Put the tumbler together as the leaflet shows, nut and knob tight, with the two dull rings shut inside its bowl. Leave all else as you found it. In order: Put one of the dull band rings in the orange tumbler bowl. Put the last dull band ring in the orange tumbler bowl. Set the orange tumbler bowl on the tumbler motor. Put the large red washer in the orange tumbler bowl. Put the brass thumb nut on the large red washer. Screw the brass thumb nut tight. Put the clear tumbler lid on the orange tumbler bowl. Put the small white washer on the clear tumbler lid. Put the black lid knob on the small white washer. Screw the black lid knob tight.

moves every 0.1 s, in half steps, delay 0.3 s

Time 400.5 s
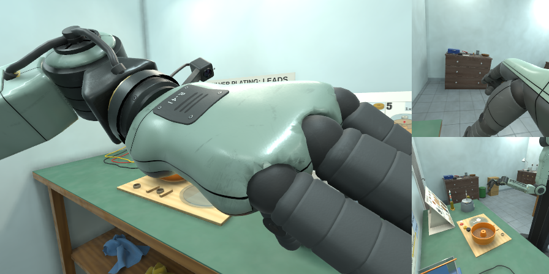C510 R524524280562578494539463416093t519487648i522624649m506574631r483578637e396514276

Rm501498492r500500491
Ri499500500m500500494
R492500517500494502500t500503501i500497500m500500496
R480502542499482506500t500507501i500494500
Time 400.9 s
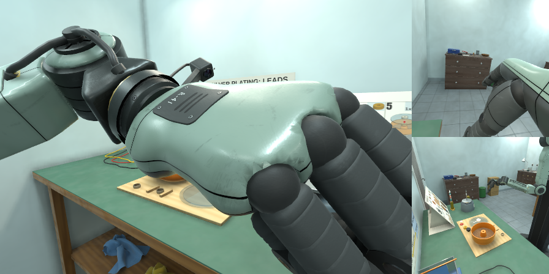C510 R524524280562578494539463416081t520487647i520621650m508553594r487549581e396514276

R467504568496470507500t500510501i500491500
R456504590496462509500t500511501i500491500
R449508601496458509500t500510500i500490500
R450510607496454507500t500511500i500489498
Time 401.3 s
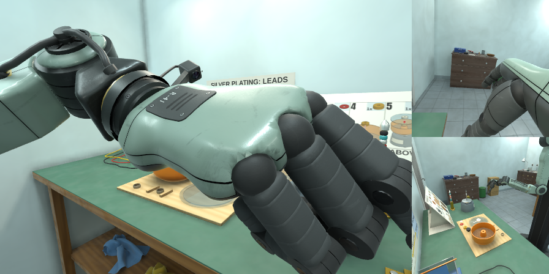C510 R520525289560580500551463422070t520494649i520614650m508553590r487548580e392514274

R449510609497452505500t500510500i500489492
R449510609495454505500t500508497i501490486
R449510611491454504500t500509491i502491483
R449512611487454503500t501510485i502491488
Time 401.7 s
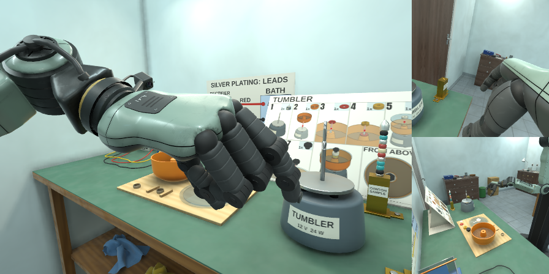C510 R508527313552584515575463445050t520507649i520599648m508553590r487548580e386513268

R448514613482456506500t502510482i502491494
R450512614477456511500t502509488i501496499
R452512614475456517500t501509494i500496500
R452514614475456519500t500505500i500499500
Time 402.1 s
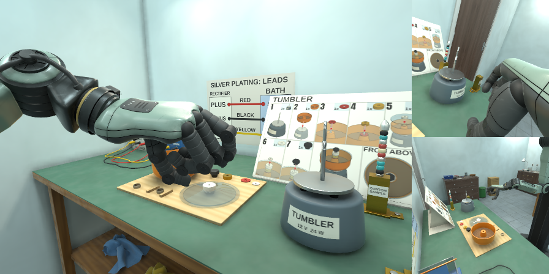C510 R496529338544587522589461477031t521520635i522587631m508553590r487548580e389513265

R452514614475454521500t500502501i501495498m500500498r500500498
R455514613476454523500t500496500i500498500m500500499r500500499
R456514609477456525500t500499499
R456512605479458526500t500503499m500500501r500500501
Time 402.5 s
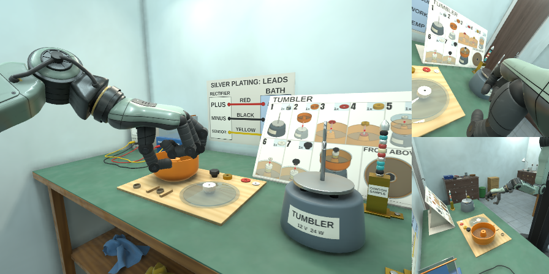C510 R484533363526596514595472515022t522527630i523583630m508553590r487549580e398514276

R465510588484464523500t500505499
R474508566488472518500t500503499i500498499
R484504539493482513500t500506498i501492497m500500498r500500498
R493500519498492508500t500501500i500499500m500500501r499500500
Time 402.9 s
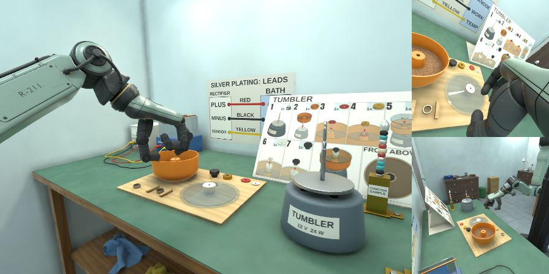C510 R474536385506600503588493546020t522528629i523582631m508553589r487548580e408512294

Rt500502500i500499500m500499500
Rt500499501i499504502m500500501r500500501
R500500500
hold
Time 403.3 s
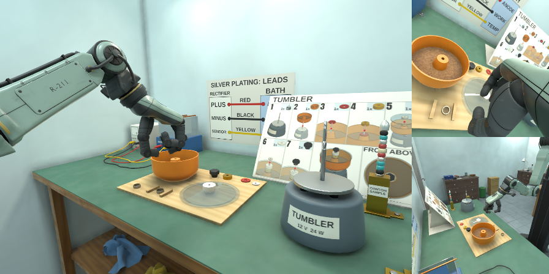C510 R472537390500600500584500554015t522532628i523579630m508552590r486548579e411511300

Ri500501500
R497516505
R489542514
R483560519
R483566521
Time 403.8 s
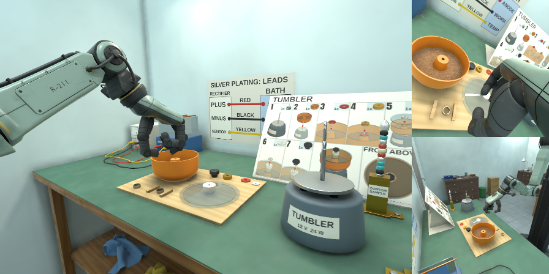C510 R471538391500600500584500554016t522531629i523581631m508552589r487549580e410511299

R483568521
R481566520
R486560515
R492554508
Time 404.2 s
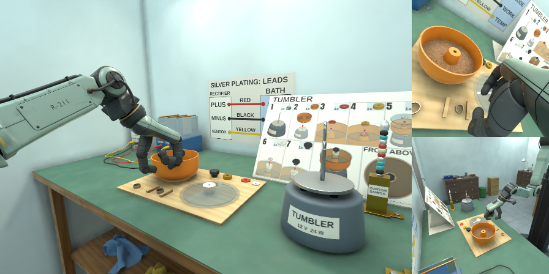C510 R468553395500600499584500554017t522531629i523581631m508552589r487549580e409511299

R497542503
R500526502
R500514500
hold
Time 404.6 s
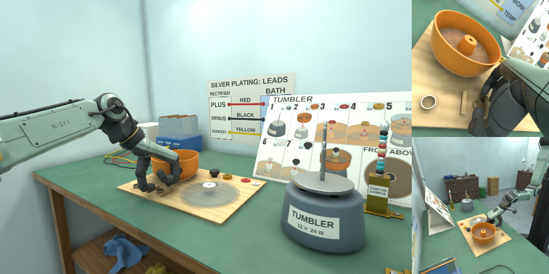C510 R466565397500600500585500553017t522531629i523581631m508552589r487549580e408511299

hold
Rt500502500i500499501
Rt500505500i500496501
hold
Ri500496501
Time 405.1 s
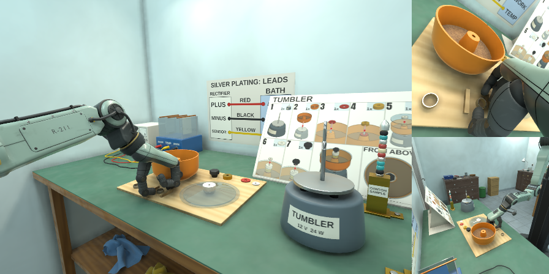C510 R466566397500600500584500553016t522531629i523581630m508552589r487549580e408511298

Rt500502500i500496501
Ri500496501
Rt500502500i501496500
Rt500502500i501495500
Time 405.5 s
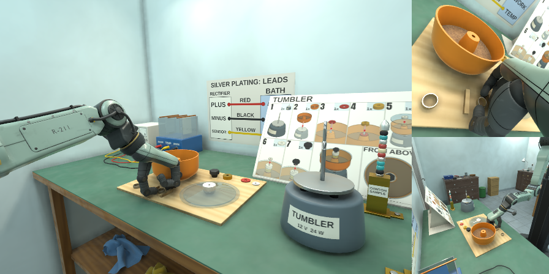C510 R466566398500600501585499553010t522536629i523577630m508552589r487549580e408511298

Rt500499500i500499500
Rt500501499i500498499m500500499r500500499
Rt500503498i500497498m500500496r500500496
Rt501504498
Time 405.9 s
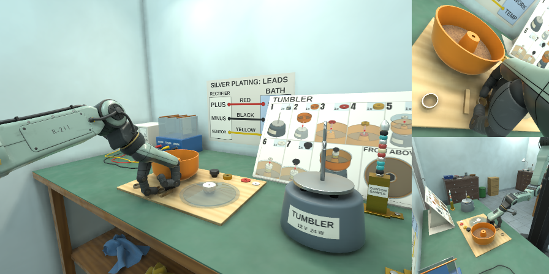C510 R466566398500600501585499553006t522538629i524573630m508552589r487549580e408511298

R499502498t501505498i501495499m500500496r500500496
R499496498m500500496r500500497
R498488500m500500496r500500497
R500478500m500500496r500500497
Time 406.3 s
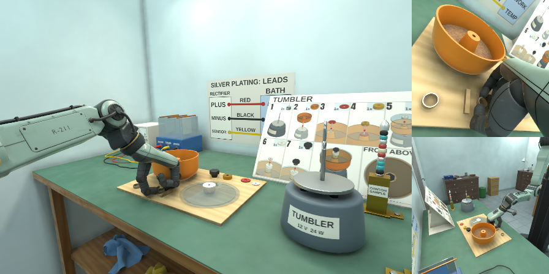C510 R466566397500600500584500553006t522538628i524573629m508553586r487549576e408511298

R502470500t500506499i500495498m500500496r500501497
R502462500
R500462500i501494498m500500497r500501497
R500476500t501505498m500501497r500501497
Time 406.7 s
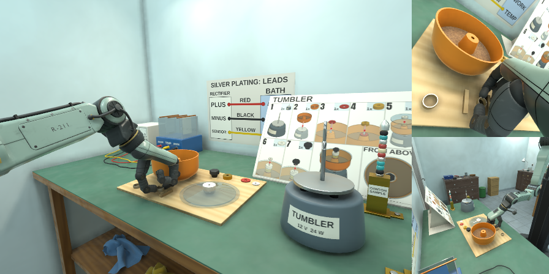C510 R465563397500600500584500554006t522538628i524573630m508553581r487549572e408511298

hold
R500500500
Rr500501499
R500492500
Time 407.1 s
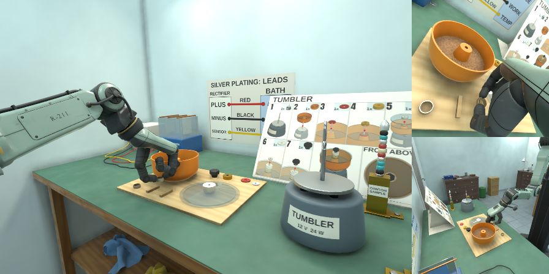C510 R465557397500600500584500553006t522538629i524573631m508553577r487550569e408511299

R503466505
R507440514499496498500
R515428530490480491500
R522432546479464485500
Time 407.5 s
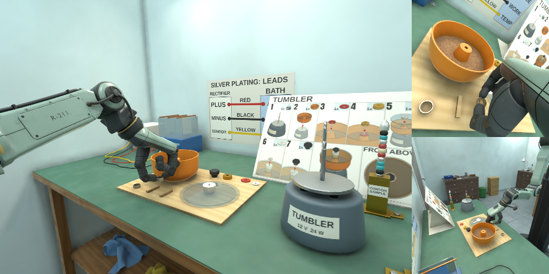C510 R466555397500600500584500554006t523538629i524572631m508554576r487551567e409511300

R524444553476456480500
R523454551476454478500
R523464549479454475500
R523470549482454471500
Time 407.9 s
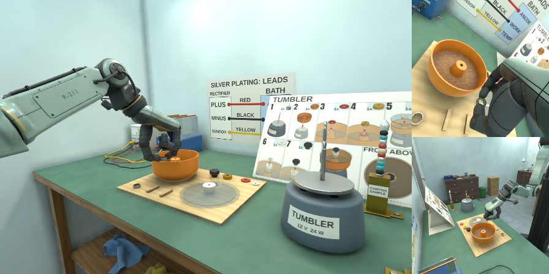C510 R470540405510599491573499569006t523538629i524572631m508554576r487551567e414507312

R522480546487454470500
R520490544489452471500
R519498542491452469500
R519504542495454468500
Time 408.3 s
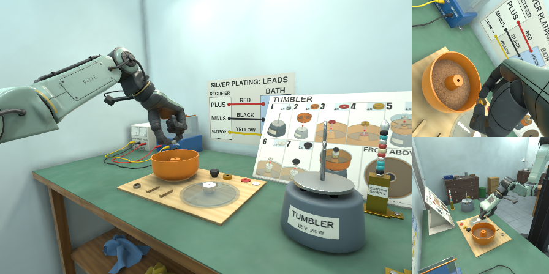C510 R476532416535592483544500590006t523538629i524572631m508554576r487551567e416503321

R521518540499456471500
R520534536500464475500
R515548524501478486500
R509550513
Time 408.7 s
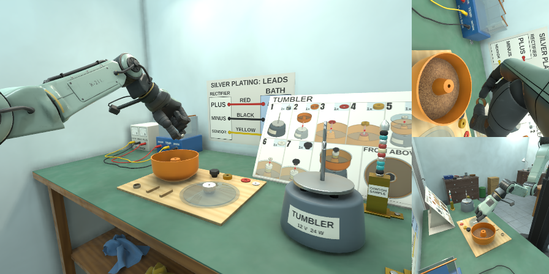C510 R482532426560580494509501600006t523538629i524572631m508554576r487551567e417502321

R503530503
hold
R499500498
hold
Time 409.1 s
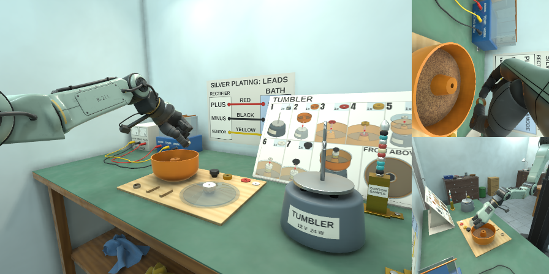C510 R485541431567574502495501600006t523538629i524572631m508554576r487551567e418502321

R500506500
R500522502
R498538501
R498546500
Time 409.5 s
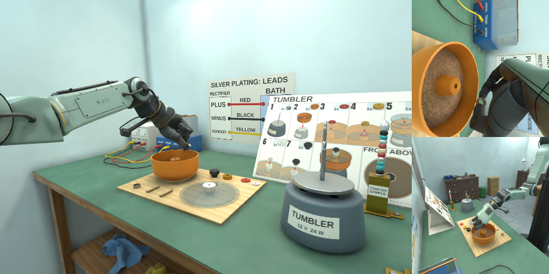C510 R485541431567575503495500600006t523538629i524572631m508554576r487551567e418502321

R500546500
R500538500
R500528500
R498520500
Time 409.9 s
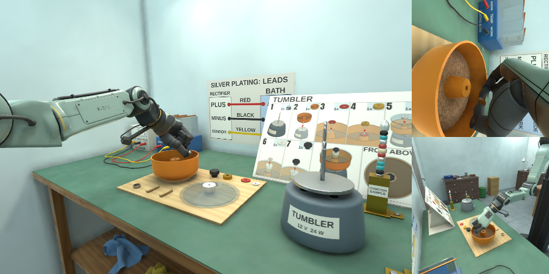C510 R485550431567575502496501600006t523538629i524572631m508554576r487551567e418502321

R500514498
R500508500
hold
hold
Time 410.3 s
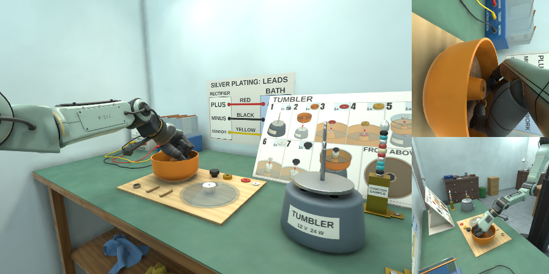C510 R485556431567575503496500600006t523538629i524572631m508554576r487551567e418502321

Ri501494497
Rt500502499i500497498
Rt500499500i500500501
Ri500501500
Rt500499500
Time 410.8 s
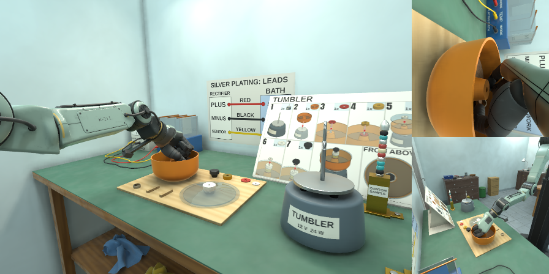C510 R485556431567575503496500600006t523538629i524572631m508554576r487551567e418502321

Rt500498500i500503500m500500502r500499502
Rt500496500i499505500m500499507r500498506
Rt500498500m500500507r500499506
Rm500500507r500499507
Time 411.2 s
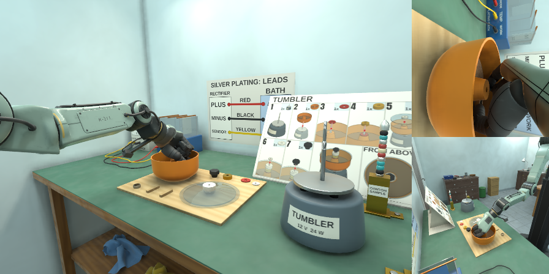C510 R485556431567575503496500600007t522537629i524573631m508554576r487551567e418502321

Rm500500507r500499506
Rr500499505
R500492500r500499503
R500482498r500500502
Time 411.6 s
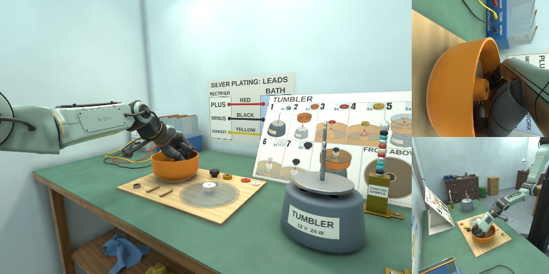C510 R485556431567575503496500600012t522535629i523578631m508553584r487549575e418502321

R500466498m500500501
R500450500
R489438493501508502500
R473430483501518506500
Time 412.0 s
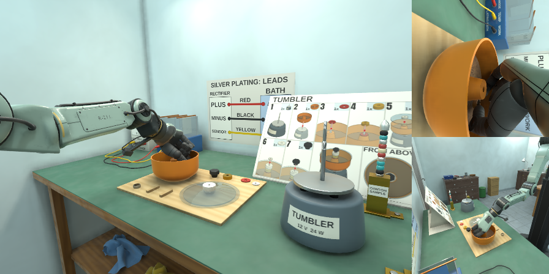C510 R485554431567575503495500600012t522535629i523578631m508553589r487548579e417503320

R457436473501532513500
R446450469502544519500
R446466467503550523500
R450478469505554522500
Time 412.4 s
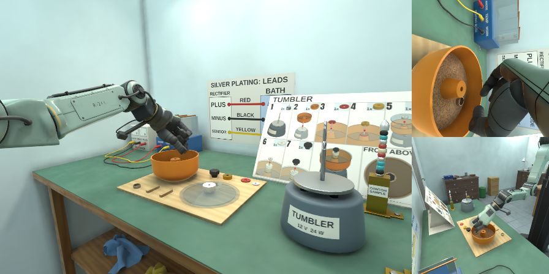C510 R481539428564577498505499600012t522535629i523578631m508553589r487549580e415503320

R456492471507554522500
R459504472507552520500
R463512473510554519500
R465518475512554517500
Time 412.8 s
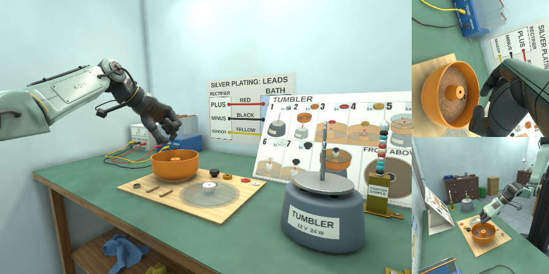C510 R468533420546587481541499591012t522535629i523578631m508553589r487549580e411503322

R467524476515552516500
R467530474517552514500
R469530474518552512500
R471528475520552511500
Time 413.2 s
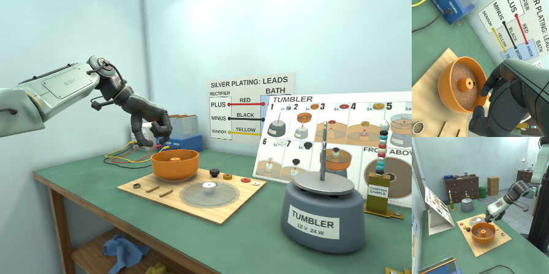C510 R459536414523594476574499567012t522535629i523578631m508553589r487549580e408503323

R471526477520550509500
R471526477521550507500
R473524477519548505500
R478520480516542502500
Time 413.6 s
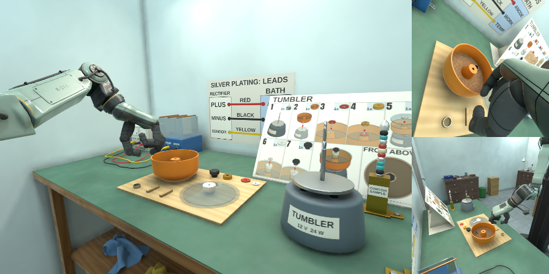C510 R452543409506599485595499532012t522535629i523578631m508553589r487549580e406504320

R484514488512528501500
R491508494506512501500
hold
hold
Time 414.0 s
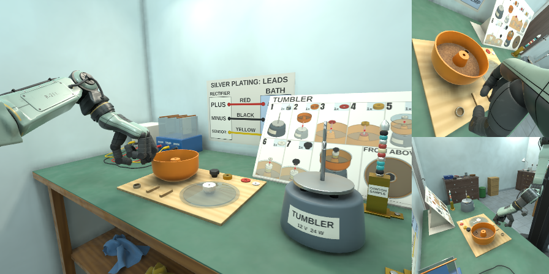C510 R446548405501600499600499499012t522535629i523578631m508553589r487549580e404506317

R500504502
R501522506500502500500t500496500i500503499
R499542512
R498552516t500497500
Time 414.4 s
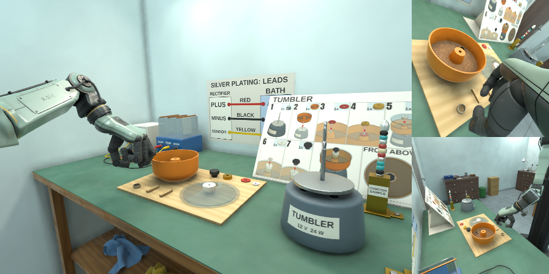C510 R445549404500600500600500496012t522535629i523578631m508553589r487549580e404506317

R501554515
R500546508500500500500
R500534502
R500522500
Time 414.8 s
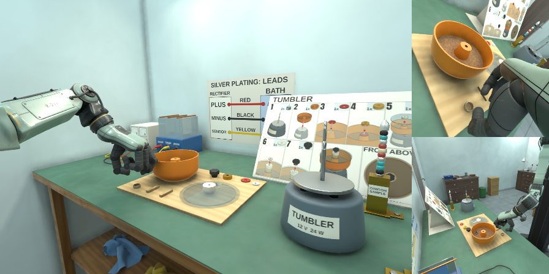C510 R445558407500600500600500495017t522531629i523581630m508553590r487549580e404505319

R500516500
hold
R500502500
hold
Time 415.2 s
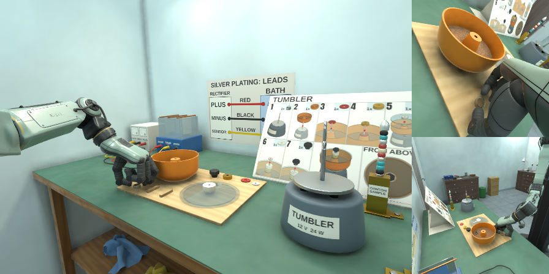C510 R445565408500600500600500495017t522531629i523581630m508553590r487549580e404505320

Ri500501501
Rt500502500i500499501
Rt500505500i500496501
hold
Ri500495500
Rt500502500i501495500
Ri501495500
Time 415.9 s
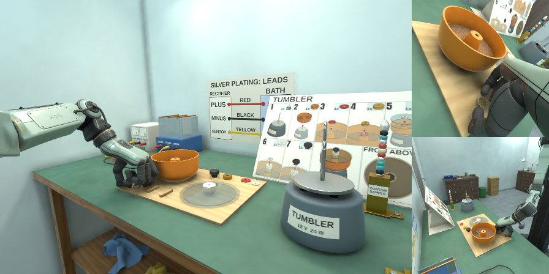C510 R445566408500600500600500495013t522534629i523579630m508553590r487549580e404505320

Rt500502500i501495501
Rt500499499i500499500
Rt500502498i500498498m500500497r500500497
Rt500504497i500497497m500499496r500500496
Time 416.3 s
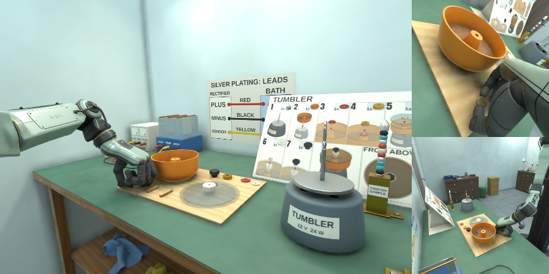C510 R445566408500600500600500495008t522536629i524574630m508553590r487549580e404505320

Rt501504498
R500494500t501505499i501495499m500500496r500500497
R502486499m500500496r500500497
R502478500m500500496r500500497
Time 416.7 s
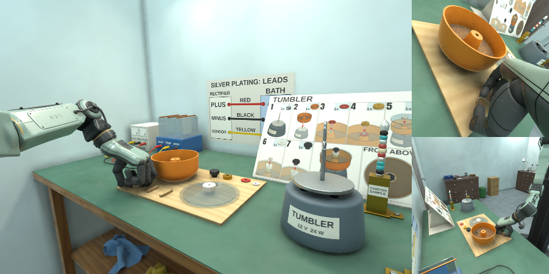C510 R445566408500600500600500495007t522537628i524573629m508552586r487549577e404505320

R500472500t500506498m500500496r500500497
R500464500i500494498m500500496r500501497
R500462500
R500474500t501506498i501494498m500501497r500501497
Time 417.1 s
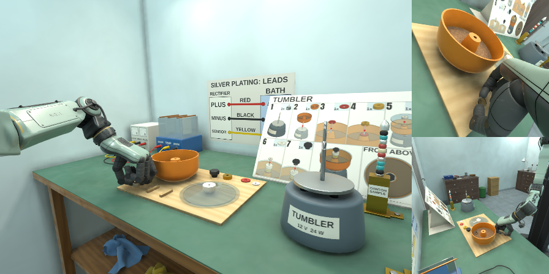C510 R445562408500600500600500495006t523537628i524573630m508552582r487549573e404505320

hold
hold
Ri501494497m500501498r500501498
R500494502
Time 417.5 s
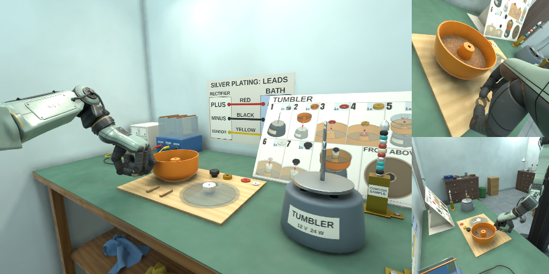C510 R445556408500600500600500495007t522537629i524572631m508553578r487550570e404505320

R503468505
R508444508498496500500
R513444513494478501500
R518454521490460500500
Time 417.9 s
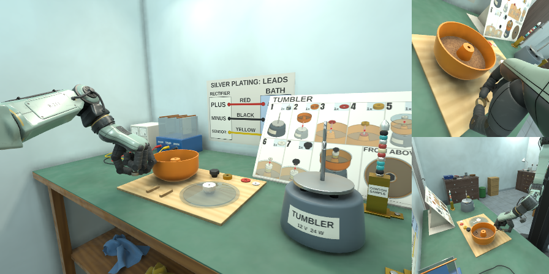C510 R445553408500600500600500495007t522537629i524572631m508554575r487551567e404504320

R519464525488450497500
R519474525486446497500
R517480525487444495500
R515480524489444493500
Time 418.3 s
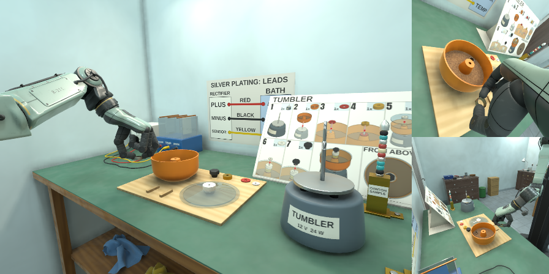C510 R449542412502600493598500522007t522537629i524572631m508554575r487551567e406503322

R516482520489444493500
R514484518489444493500
R514484520492446492500
R514486518494446490500
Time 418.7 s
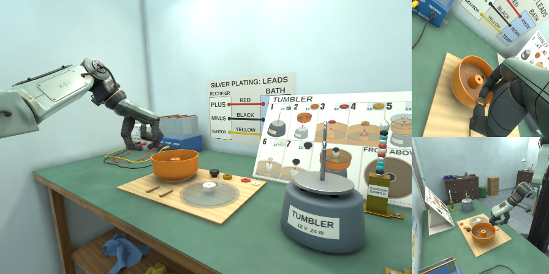C510 R453538417511598485579500561007t522537629i524572631m508554575r487551567e408503322

R514488518495444488500
R514488518495444486500
R514490518497444487500
R516492518497444487500
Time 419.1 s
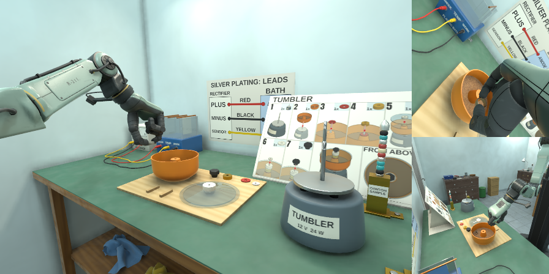C510 R457535422525596487546500589007t522537629i524572631m508554575r487551567e411503321

R516492518499446487500
R517494516501446488500
R515496514501444488500
R516496512503444488500
